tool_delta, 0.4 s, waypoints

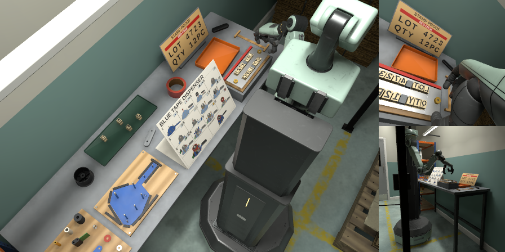R 343 1266 1171, 0 100 0, -62 0 79, 39, tips 20 16 139, 20 96 140, 8 52 89, -13 49 80. Base. Camera 2296, -2 87 50, 100 2 0

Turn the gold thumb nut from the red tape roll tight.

done
